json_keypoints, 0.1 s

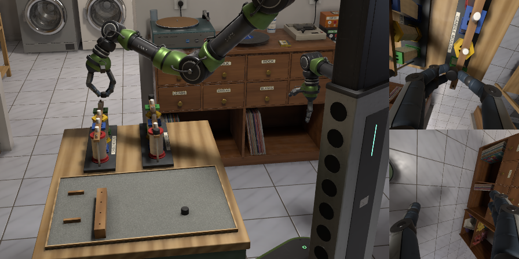R 384 -303 820, 50 -13 -86, 83 -22 51, 126, tips 0 -75 146, 12 74 147, -12 74 147. L 641 535 1022, -2 -3 -100, 37 93 -3, 14, tips 0 14 145, 12 -17 146, -12 -18 147. Base. Camera -963 1337 1717, 71 -55 -44, -62 -79 -1
{"right": {"points": [324.8, -286.5, 922.9, 323.7, -286.6, 782.4, 444.9, -318.7, 857.5], "thumb": [0.0, -74.9, 145.6], "index": [11.5, 73.7, 146.7], "middle": [-11.5, 73.7, 146.7]}, "left": {"points": [643.7, 538.2, 1141.9, 647.2, 551.0, 1021.4, 634.6, 519.3, 1022.5], "thumb": [0.0, 13.9, 144.7], "index": [11.5, -16.6, 146.2], "middle": [-11.5, -17.9, 146.5]}, "base": [0.0, 0.0, 0.000]}

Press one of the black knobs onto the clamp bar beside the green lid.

{"right": {"points": [324.7, -286.6, 922.9, 323.7, -286.7, 782.5, 444.8, -318.8, 857.6], "index": [11.5, 73.6, 146.8], "middle": [-11.5, 73.6, 146.8]}, "left": {"points": [700.1, 522.0, 1137.4, 702.8, 527.3, 1017.1, 693.4, 509.7, 1017.8], "thumb": [0.0, -0.3, 138.9], "index": [11.5, -6.1, 142.7], "middle": [-11.5, -5.5, 142.2]}}
